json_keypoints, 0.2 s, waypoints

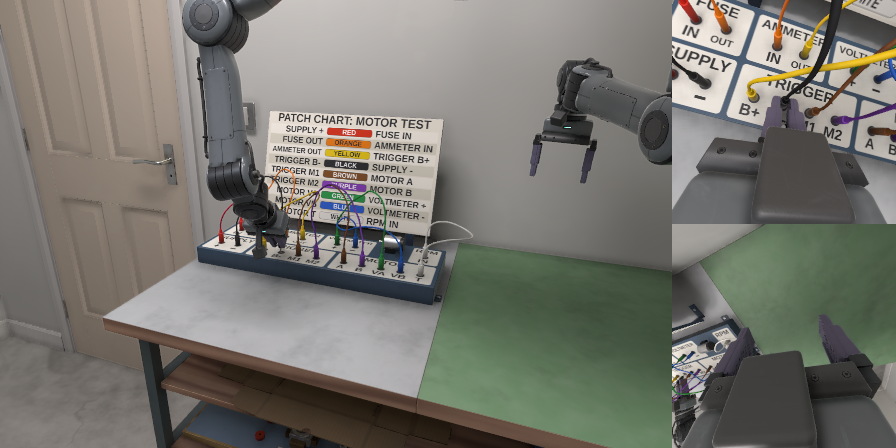R 369 -78 1121, 0 2 -100, 1 -100 -2, 94. L 45 484 942, 66 22 -72, 31 -95 0, 11. Base. Camera -732 -156 1353, 80 49 -34, 52 -85 1
{"right": {"points": [368.5, -80.9, 1241.3, 368.3, -21.4, 1122.5, 369.9, -135.4, 1120.1]}, "left": {"points": [-34.4, 457.8, 1028.5, 49.6, 468.7, 942.1, 39.9, 498.6, 942.1]}, "base": [0.0, 0.0, 0.000]}

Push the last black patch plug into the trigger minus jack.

{"right": {"points": [368.7, -80.6, 1241.3, 368.5, -21.1, 1122.6, 370.1, -135.0, 1120.2]}, "left": {"points": [-33.7, 458.3, 1023.9, 48.2, 474.7, 937.2, 42.0, 493.8, 937.2]}, "base": [0.0, 0.1, 0.000]}
